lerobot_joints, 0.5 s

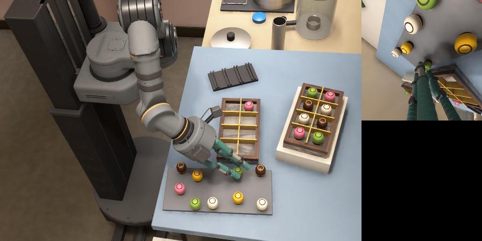R joints -2 78 28 126 59 50 -64, 483 -280 902, 66 2 -75, -75 -2 -66, 29. Torso joints 703. Base. Camera 571 -888 1947, -21 57 -80, 97 19 -12
{"j1.pos": -2.0, "j2.pos": 78.3, "j3.pos": 28.0, "j4.pos": 125.9, "j5.pos": 59.3, "j6.pos": 49.7, "j7.pos": -63.8, "grip.pos": 22, "t1.pos": 702.9, "forward.pos": 0.0, "left.pos": 0.0, "turn_left.pos": 0.0}

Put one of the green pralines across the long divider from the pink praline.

{"j1.pos": 0.8, "j2.pos": 75.3, "j3.pos": 19.7, "j4.pos": 126.4, "j5.pos": 50.2, "j6.pos": 53.5, "j7.pos": -54.7, "grip.pos": 21, "t1.pos": 703.0, "forward.pos": 0.0, "left.pos": 0.1, "turn_left.pos": 0.0}
